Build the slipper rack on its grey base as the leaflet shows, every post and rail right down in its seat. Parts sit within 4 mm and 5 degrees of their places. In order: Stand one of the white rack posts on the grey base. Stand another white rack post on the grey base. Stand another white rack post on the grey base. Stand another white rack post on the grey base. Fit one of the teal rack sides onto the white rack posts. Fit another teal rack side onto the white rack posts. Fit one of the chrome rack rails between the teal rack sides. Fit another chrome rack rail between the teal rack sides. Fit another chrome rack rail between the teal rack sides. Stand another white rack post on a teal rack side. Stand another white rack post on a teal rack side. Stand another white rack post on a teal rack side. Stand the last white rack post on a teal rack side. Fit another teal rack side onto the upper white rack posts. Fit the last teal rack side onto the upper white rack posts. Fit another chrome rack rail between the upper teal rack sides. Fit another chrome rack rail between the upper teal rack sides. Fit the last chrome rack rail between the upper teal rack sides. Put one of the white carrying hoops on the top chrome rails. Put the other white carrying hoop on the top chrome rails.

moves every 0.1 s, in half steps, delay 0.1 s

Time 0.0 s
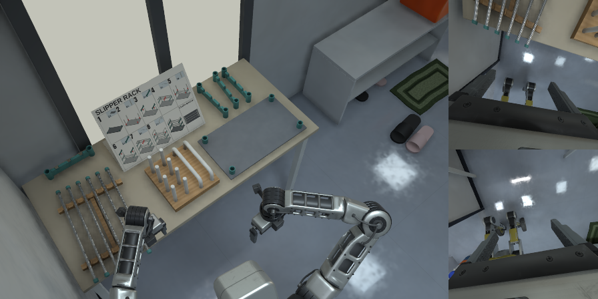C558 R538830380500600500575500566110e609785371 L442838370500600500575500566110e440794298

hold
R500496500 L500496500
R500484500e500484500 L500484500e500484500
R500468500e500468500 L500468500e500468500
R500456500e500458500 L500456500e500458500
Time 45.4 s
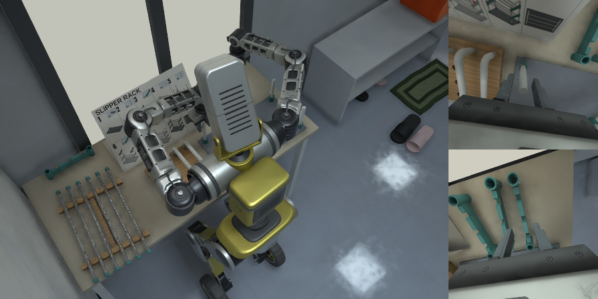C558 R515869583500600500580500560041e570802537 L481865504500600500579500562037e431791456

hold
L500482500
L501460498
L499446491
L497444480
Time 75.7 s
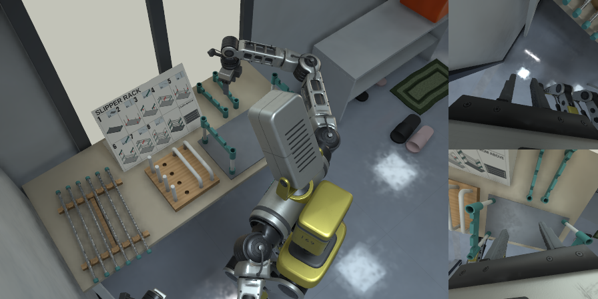C558 R511831532500600500540500592064e577790519 L441868326483598510552500585030e515818281

B500500420
B500500422
B500500426
B500500430
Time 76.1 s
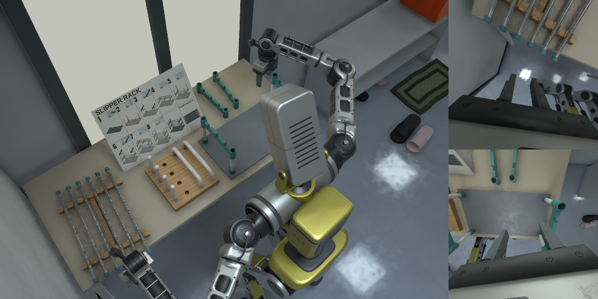C558 R546831541500600500561500579064e607790513 L429868358486598514571500571030e490818296

B500500437
B500500444
B500500452
L501500498 B500500460
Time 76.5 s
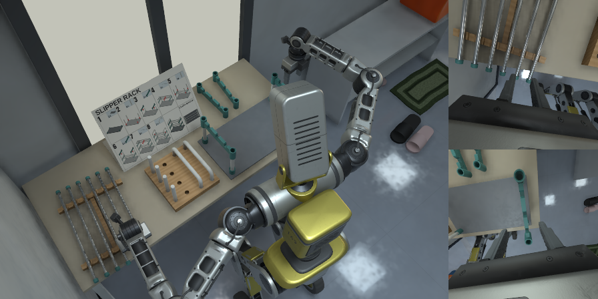C558 R573831542500600499574500567064e629790503 L425868383489598516583500556030e473818313

R497500501 B500500470
B500500480
L499500497 B500500490
R498500499 L499500497500498500500
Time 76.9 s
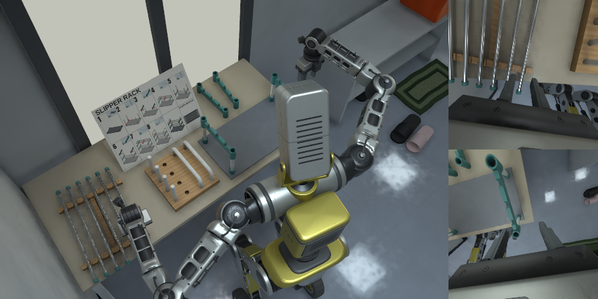C558 R585831541500600499579500561064e639790496 L424868394490598517587500550030e466818322

hold
hold
hold
L488510521
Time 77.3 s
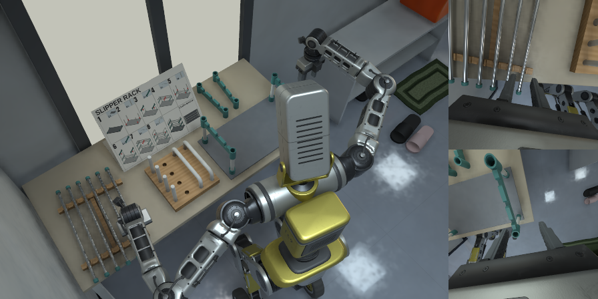C558 R585831541500600499579500561064e639790496 L424868394490598517586500550030e466818322

L475522542
L463534563500498500500
L456540576
L450542582500498500500
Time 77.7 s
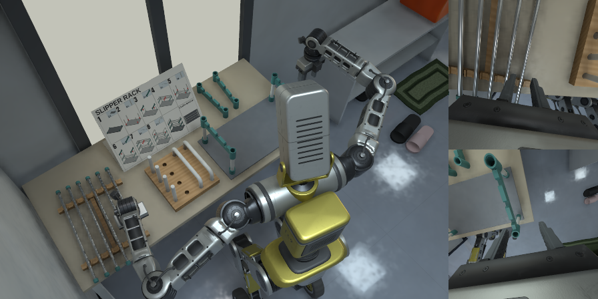C558 R585831541500600500579500561064e639790496 L418873404490598517586500551030e457815328

L450542582e427442591
L457546574e441448596
L465552562e456468588
L479552535e474488561
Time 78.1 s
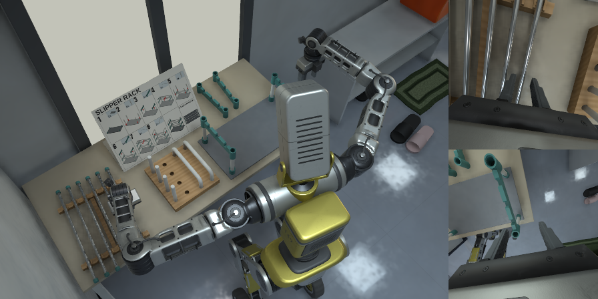C558 R585831541500600500579500561064e639790496 L409883421490598517586500551030e442804348

L493546513e488500534
L500526500e495504513
L501510498e499502502
Le500500500
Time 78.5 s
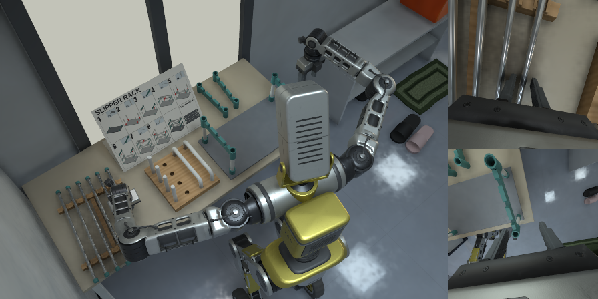C558 R585831541500600499580500561064e639791496 L407891424490598517586500551030e439802357

L500500500500500500469
hold
hold
hold
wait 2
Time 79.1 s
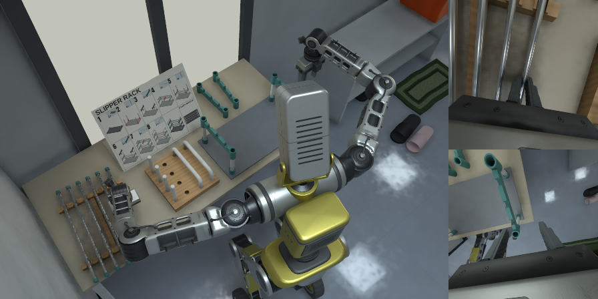C558 R585831541500600499579500561064e639791496 L407891424490598517586500551010e439802357

R480500514 L502472501
R460498528500498500500 L503442503
R452498534 L507414509500502500500
R460498530502498501500 L514402514500506500500
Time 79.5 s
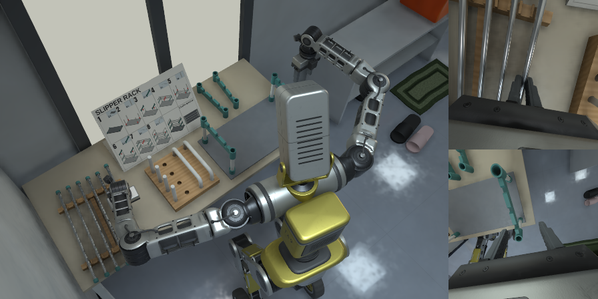C558 R579831545500600499579500561064e634790498 L407883424490598517586500551010e440802354

R477500517 L519400517500508500500
R492500506 L524412521500508500500
L537432532500512500500
L550452545500516500500
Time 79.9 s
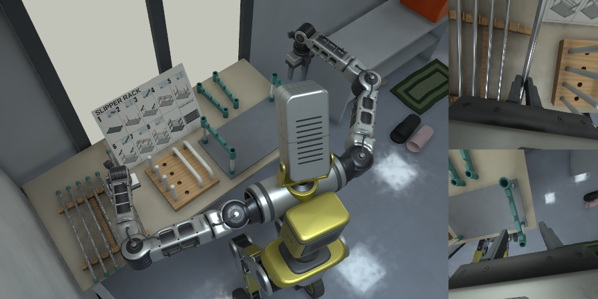C558 R575831548500600500579500562064e627790500 L412863428490598518589500546010e441802351

L564464559500524500500
L576470567498530499500
L581472571500528500500
L583476572501524498500
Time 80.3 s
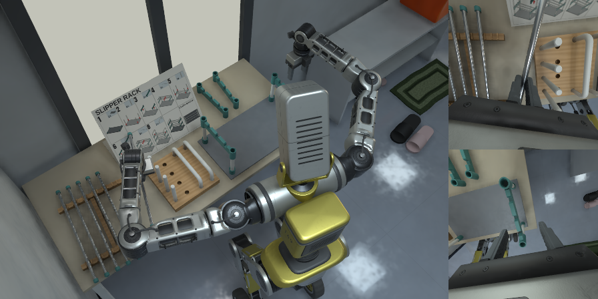C558 R575831548500600500579500562064e627790500 L426855441494598519596501529010e439799358

L582478574501526498500
L582480574500530500500
L582478574500532500500
L583478572501532498500
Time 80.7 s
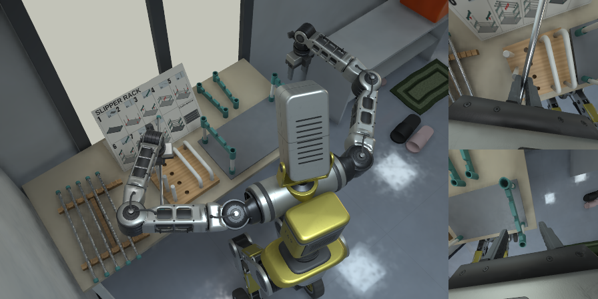C558 R575831548500600500579500562064e627790500 L444850457498598519600501509010e436793373

L583480572501532498500
L583480572502532501500
L578482568502526501500
L573484564501520498500e521478578
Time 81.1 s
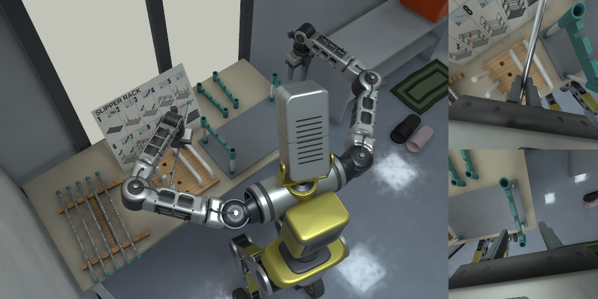C558 R575831548500600500579500562064e627790500 L462846472502598520599501486010e437789391

L574490567501522498500e528480582
L579494570500528500500e533490586
L583498572500530500500e541496589
L583498572502530501500e548496587
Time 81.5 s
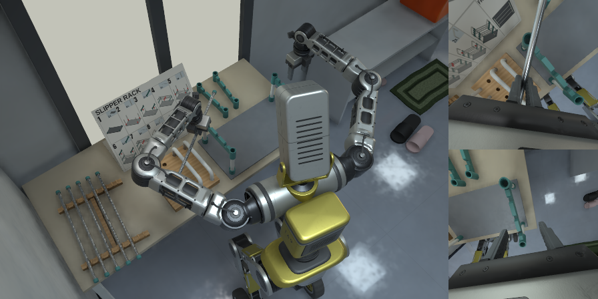C558 R575831548500600500579500562064e627790500 L479844487506598518595500468010e443786409

L583498572502530501500e554500583
L584496574503530499500e560502581
L584498574501530498500
L585498572500530500500
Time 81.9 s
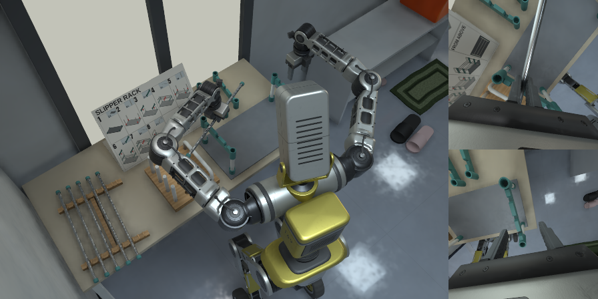C558 R575831548500600500579500562064e627790500 L497844502511598517585500447010e455785428

L583498572502532501500
L583500572502532501500
L579500570502530501500
L572502566502528501500e610514554
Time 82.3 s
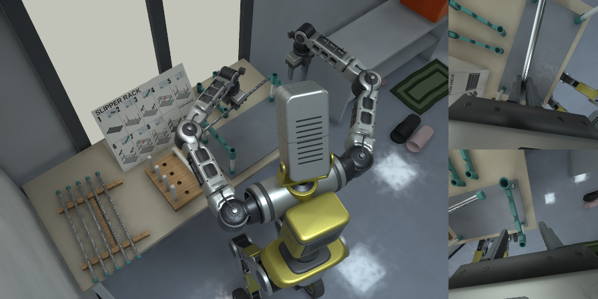C558 R575831548500600500579500562064e627790500 L515844518514598513570499429010e473789444

L552516546502518501500
L529526527
L507520511
L501508504
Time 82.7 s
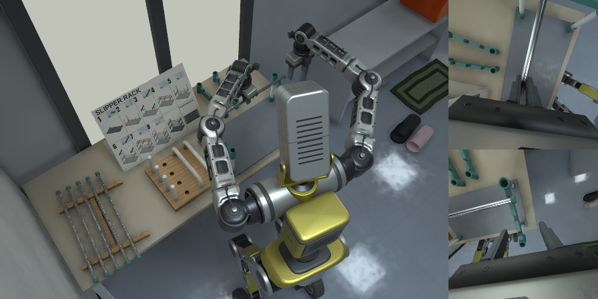C558 R575831548500600500579500562064e627790500 L525848526515598512562500422010e491793451

L497500501500500500500
hold
hold
L499508497
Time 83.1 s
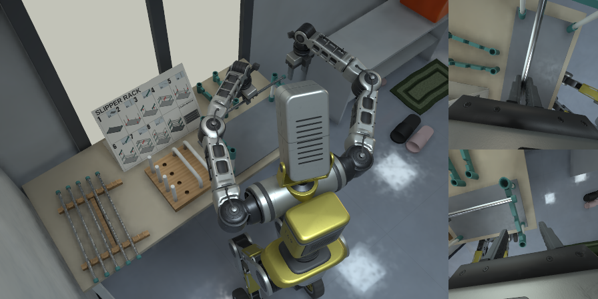C558 R575831548500600500579500562064e627790500 L525848526516598512562500422010e492794452

L499516497
L498522499
L498524499
L500528500
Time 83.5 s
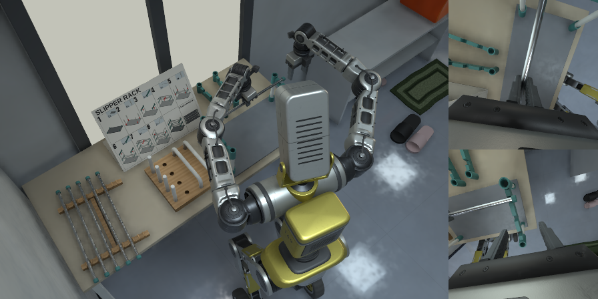C558 R575831548500600500579500562064e627790500 L525851526515598512562500422010e491795452

L500526500
L500518500
hold
hold
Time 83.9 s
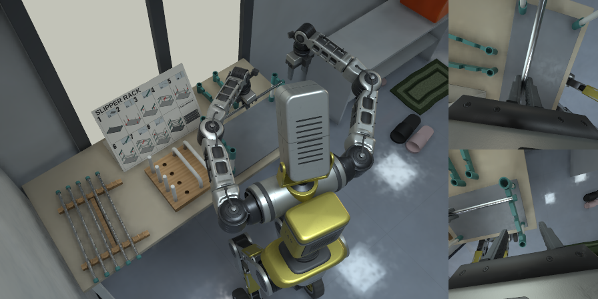C558 R575831548500600500579500562064e627790500 L525855526516598512562500422010e491798452

hold
L500500500
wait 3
L500500500500500500519
hold
hold
